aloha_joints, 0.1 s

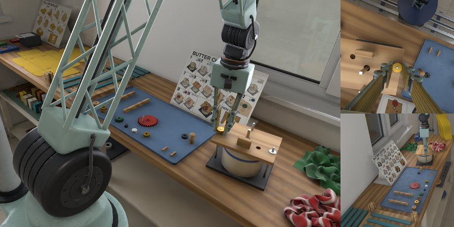R joints 3 26 126 0 28 164, 616 -34 167, 0 0 -100, -22 98 0, 27. Torso joints 167. Base. Camera -148 -395 716, 67 53 -53, 65 -76 7
[0.056, 0.456, 2.195, -0.003, 0.493, 2.864, 0.15, 0.167, 0.000, 0.000, 0.000]

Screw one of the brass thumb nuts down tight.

[0.056, 0.456, 2.195, -0.003, 0.493, 2.871, 0.11, 0.167, 0.000, 0.000, 0.000]
